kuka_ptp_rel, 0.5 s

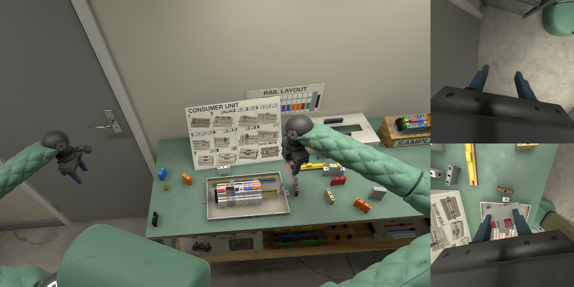R joints 92 61 -86 121 -86 95 -59, 653 -285 169, 0 -1 -100, -87 -49 0, 44. L joints 98 93 -95 121 -89 93 -50, 543 587 132, 0 0 -100, -98 -22 0, 56. Torso joints 621. Camera 9 -181 992, 65 19 -73, 18 -98 -10

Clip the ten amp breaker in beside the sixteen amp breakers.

R: PTP_REL {A1 -2.18, A2 -6.45, A3 -0.77, A4 4.32, A5 -1.72, A6 -2.08, A7 25.01}
R: GRIP(34.1)
L: PTP_REL {A1 -0.30, A2 0.02, A3 -0.33, A4 0.21, A5 -0.39, A6 -0.54, A7 0.18}
SET_torso({t1 6.3})
